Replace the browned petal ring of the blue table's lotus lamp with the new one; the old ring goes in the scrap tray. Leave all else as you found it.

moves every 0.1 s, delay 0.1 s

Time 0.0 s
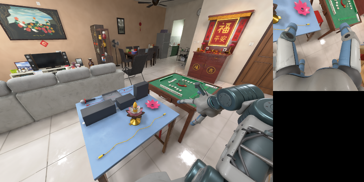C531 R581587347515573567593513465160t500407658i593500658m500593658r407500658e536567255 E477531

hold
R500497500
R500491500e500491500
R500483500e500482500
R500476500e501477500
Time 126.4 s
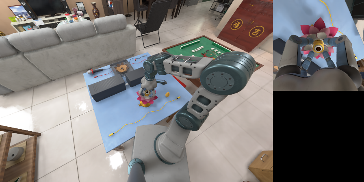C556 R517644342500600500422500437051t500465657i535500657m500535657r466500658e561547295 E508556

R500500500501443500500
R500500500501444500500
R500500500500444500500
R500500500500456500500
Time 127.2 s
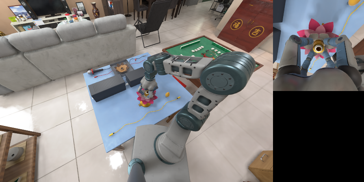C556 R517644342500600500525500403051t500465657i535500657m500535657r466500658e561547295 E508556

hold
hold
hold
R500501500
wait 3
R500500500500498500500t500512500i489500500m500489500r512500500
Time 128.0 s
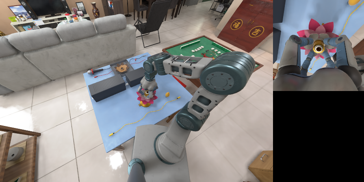C556 R517644342500600500524500403051t500465657i535500657m500535657r466500658e561547295 E508556

R500500500500496500500
Rt500512500i489500500m500488500r513500500
R500499500500502500500t500500499i501500500m500500499r502500500
R500500500500521500500t500507496i490500495m500489495r511500495
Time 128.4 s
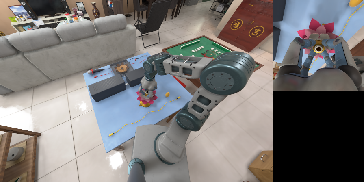C556 R517644342500600500527500404034t500474659i528500658m500527659r474500659e561547295 E508556

R500501500500541500500t500515492i479500489m500479489r521500488
R500500500500550500500t500518491i473500486m500474486r526500485
R500499499500552500500t500519491i472500485m500472485r527500484
R500499499500552500500r527500485
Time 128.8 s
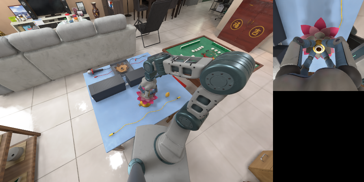C556 R517645342500600500470500405032t500475657i527500657m500526657r476500657e560547295 E508556

R500499499500552500500m500473486
R500499499500552500500e502502500
R500499499500552500500
R500499499500552500500
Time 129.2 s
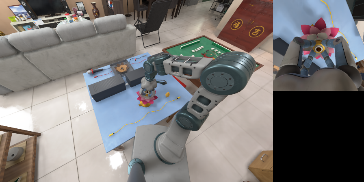C556 R517645342500600500412500453032t500475657i527500657m500526657r476500657e561547295 E508556

R499499499499552500500
R499499499500552500500
R499499499500552500500
R499499499500552500500
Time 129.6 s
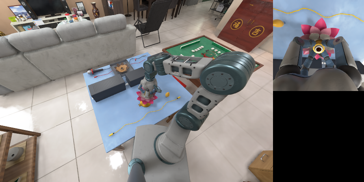C556 R517645342500600500404500527032t500475657i527500657m500526657r476500657e560547295 E508556

R499499499500552500500
R498499499500552500500
R498499499500552501500
R498499499500552501500
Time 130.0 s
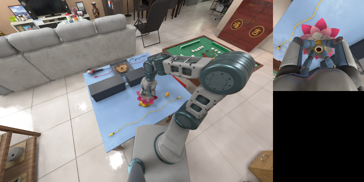C556 R517645342501600500450500587032t500475657i527500657m500526657r476500657e560547295 E508556

R498499500500549500500
R498499500500531500500
hold
hold
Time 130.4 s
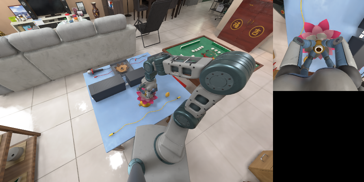C556 R517645342500600500503500600032t500475657i527500657m500526657r476500657e560546295 E508556

hold
R498498500t500509496i486500494m501486494r515500493
R498497500t500499500i501500500m500501500r501500500
R498497500500501500500t500498500i502500500m500502500r498500500
R498495500500500500500t500496500i504500500m500504500r496500500
R499480500500492500500t500492500i509500500m500508500r490500499
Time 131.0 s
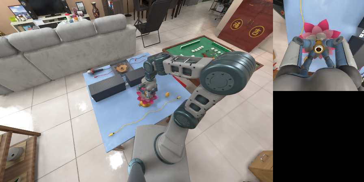C556 R517644342500600500504500600036t500473657i528500657m500528657r473500658e560546294 E508556

R502466501500485500500t500491500i507500500m500508500r490500499
R516467504500481500500m500505500r493500499
R531477508500480500500m500502500
R543488512500480500500r500500501
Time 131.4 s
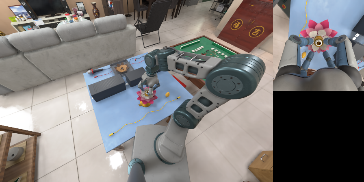C556 R519633343500600500486500599053t500464657i535500657m500536657r463500657e564546291 E508556

R549496513500480500500r501500500e516500492
R550500513500480500500e515500495
R551502513500481499500t500500501i501500501
R549506513500481499500
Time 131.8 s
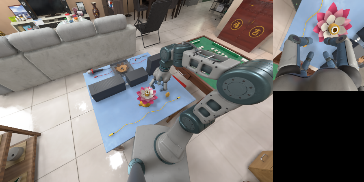C556 R539631348499600500457500590054t500463657i536500657m500536657r464500657e571546286 E508556

R547512513500480499500
R542524511500480500500
R535534509500480500500
R524542507501480499500
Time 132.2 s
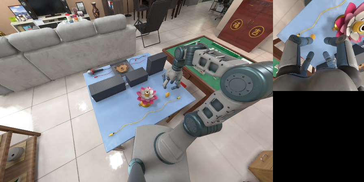C556 R558636354499600499433500574054t500463658i537500658m500536657r464500657e574547288 E508556

R514544504501480499500
R506538501501480499500
R501527500501481500500
R499514500501488500500
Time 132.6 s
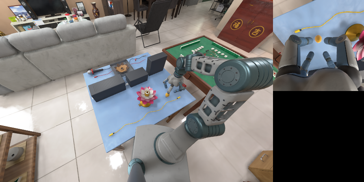C556 R566653356500600500414500552054t500463658i537500658m500536657r464500657e575549296 E508556

hold
hold
hold
R500511500500493500500t500498499i502500499m500503500r498500500
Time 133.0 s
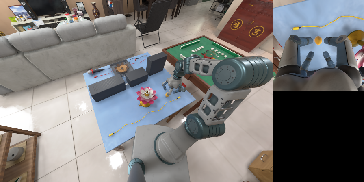C556 R566657356500600500409500542054t500463658i537500658m500536657r464500657e575550298 E508556

R500522500500485500500
R500529500500481500500t500499500i501500500m500502500
R500531500500481500500
R500528499500481500500
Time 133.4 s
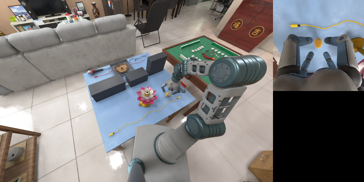C556 R566665356500600500403500525058t500461657i538500657m500538657r462500657e574552303 E508556

R500522499500483500500
R501511499500489500500
R501503500
R500500501
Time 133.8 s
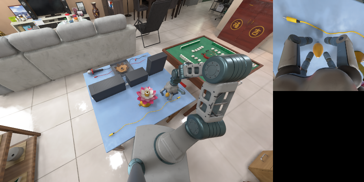C556 R566674356500600499400500502058t500462658i538500658m500538657r462500657e573555309 E508556

hold
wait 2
Rt500512500i488500500m500488500r511500500
hold
Rt500513500i487500500m500488500r511500500
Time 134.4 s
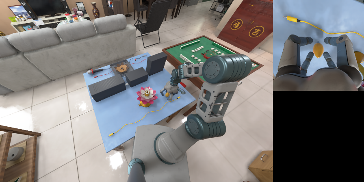C556 R566674356500600500400500502053t500464658i536500658m500536657r464500657e573555309 E508556

Rt500511500i488500500m500488500r512500500
Rt500506500i494500500m500495500
Rt500503498i497500498m500497498r502500499
Rt500506496i491500495m500491495r507500496
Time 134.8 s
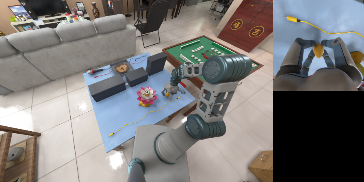C556 R566674356500600500400500502031t500476659i525500659m500526659r475500659e573555309 E508556

Rt500510495i485500493m500485493r512500493
R500495500500497500500i486500494r513500494
R500486500501491500500
R500477500501486500500
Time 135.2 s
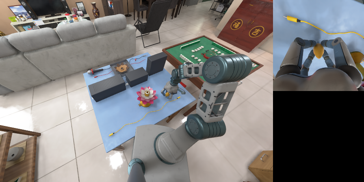C556 R566674356500600500400500500029t500477657i524500658m500525657r475500657e573555308 E508556

R500470499500482500500i486500494
R499466500499480500500i486500493m500485493r513500494
R498465500499480500500t500510496i485500493m500484493r514500494
R496464499500480500500
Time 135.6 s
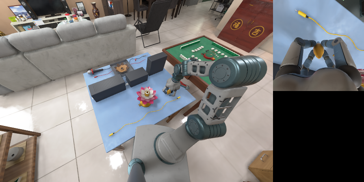C556 R566662356500600500403500476029t500477657i524500657m500525657r475500657e575551300 E508556

R494464498500480500500r514500493
R493465498500480500500
R491466498499480500500
R487467498500481500500
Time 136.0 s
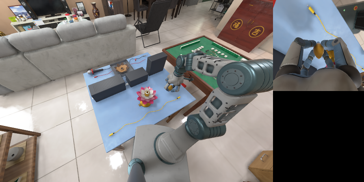C556 R564646355500600500415500448029t500477657i524500657m500525657r475500657e575548292 E508556

R484469496500481500500
R480471494499480500500
R476474494499480500500
R473479494500480500500
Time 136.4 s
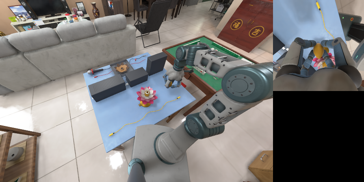C556 R557633353500600500433500425029t500477657i524500657m500525657r475500657e575547286 E508556

R470484492500480500500
R467490491500480500500
R465494492500480500500
R465497491499480500500
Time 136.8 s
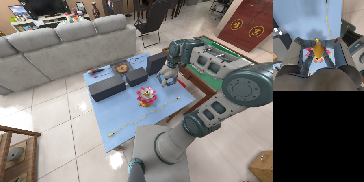C556 R544625350500600501458500409029t500477657i524500657m500525657r475500657e573546285 E508556

R465499491499480500500
R465501491500480500500
R465501491500480500500
R468504491500481501500
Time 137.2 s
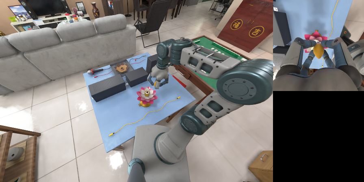C556 R529625346501600500487500401029t500477657i524500657m500525657r475500657e569546287 E508556

R472508493500481501500
R480511495500480500500
R490512497500480500500
R497509499500484501500
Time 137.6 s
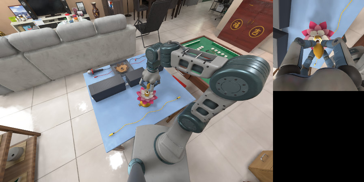C556 R518628343500600500516500401029t500477657i524500657m500525657r475500657e565546291 E508556

R500504500
hold
hold
R501506500
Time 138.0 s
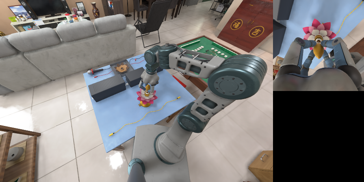C556 R517630342500600500530500405029t500477657i524500657m500525657r475500657e565546291 E508556

R501512499
R500513499
R500511500500504500500
R500507500500523500500
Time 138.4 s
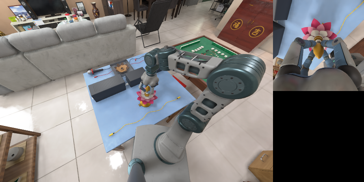C556 R517634342500600500530500405029t500477657i524500657m500525657r475500657e564547292 E508556

R500503500500544500500
R500502499500555500500
R500502500499557500500
R500502500499557500500
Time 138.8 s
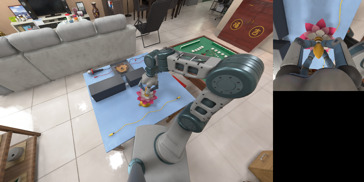C556 R517635342500600500478500403029t500477658i524500657m500525657r476500657e564547292 E508556

R500502500500557500500
R500502500500557500500
R500502500500558500500e501503501
R500502500500558500500
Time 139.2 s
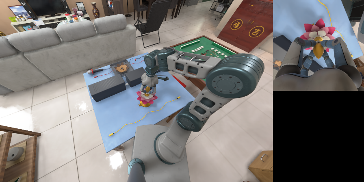C556 R517635342500600500413500451029t500477658i524500657m500525657r475500657e563546292 E508556

R500502500500557500500
R499503501499557500500
R500502500500557500500
R500502500500557500500
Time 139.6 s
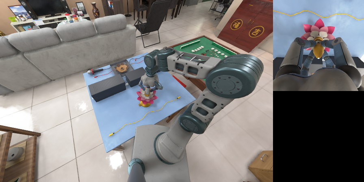C556 R517635342500600500405500532029t500477658i524500657m500524657r476500656e564547292 E508556

R500502501500557500500
R500502501500558500500
R500502501500558500500
R500502501500557500500
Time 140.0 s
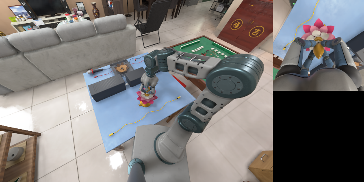C556 R517635342500600500460500592029t500477658i524500657m500525657r476500656e564547292 E508556

R501502501500557500500
R501502501500557500500
R501502500499557500500
R501502500499558500500
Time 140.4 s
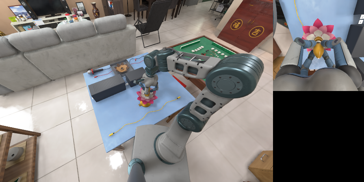C556 R517636342500600500541500591029t500477658i524500657m500525657r476500656e564546292 E508556

R501503500500558500500
R501502500500557500500
R501502500500557500500e502503501
R501503500500557500500
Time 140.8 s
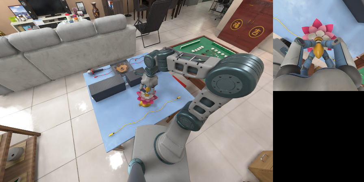C556 R517636342500600500595500531029t500477658i524500657m500525657r476500656e563546292 E508556

R501502499500554500500
R501502500499534500500
R501502499499513500500
hold
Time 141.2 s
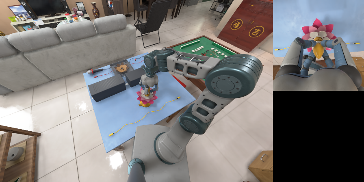C556 R517636342500600500593500462029t500477658i523500657m500525657r475500656e564547292 E508556

R501502499500500500500t500510495r513500494
hold
hold
R501502500499502500500t500508497i489500495m500489495r510500496
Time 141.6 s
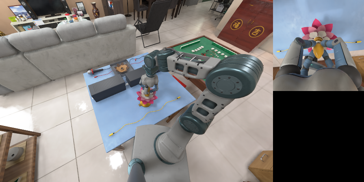C556 R517636342500600501592500460029t500477657i524500657m500524657r476500656e564547292 E508556

R501502499499503500500t500503499i496500499m500496499r503500499
R500502499500503500500t500499500i501500500m500501500r499500500
R500502499500497500500t500497500i503500500m500503500r497500500
R501501500500477500500t500495500i505500500m500505500r495500500
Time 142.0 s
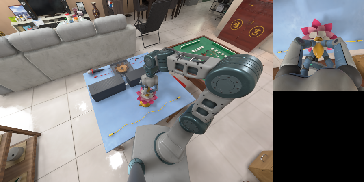C556 R517636342500600500590500457031t500476657i525500658m500525657r475500657e564547292 E508556

R501500500500456500500t500489500i510500500m500510500r490500501
R500498500500446500500t500491500m500507500r493500501
R500498500500443500500t500495500i505500500
R500498500500443500500
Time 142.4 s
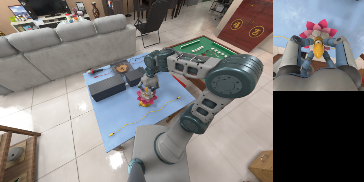C556 R517636342500600500600500509048t500466658i533500658m500533657r467500657e564547292 E508556

R500499500500444500500
R500499500500444500500
R500500500500443500500
R500500500500443500500
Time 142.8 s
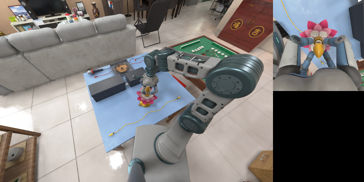C556 R517635342500600500560500580050t500465657i535500658m500534657r466500658e564547292 E508556

R500500500500443500500
R500500500500444500500
R500500500500444500500
R500500500500443500500
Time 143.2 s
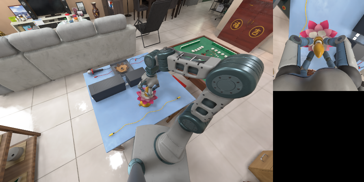C556 R517635342500600500481500598050t500465657i535500658m500534657r466500658e564547292 E508556

R500500500500443500500
R500500500500444500500
R500500500500444500500
R500500500500443500500
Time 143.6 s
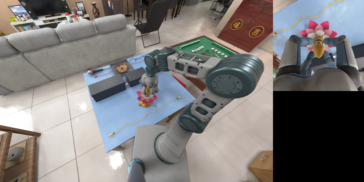C556 R517635342500600500415500552050t500465657i535500658m500534657r466500658e564547292 E508556

R500500500501443500500
R500500500501443500500
R500500500500444499500
R500500500500444499500
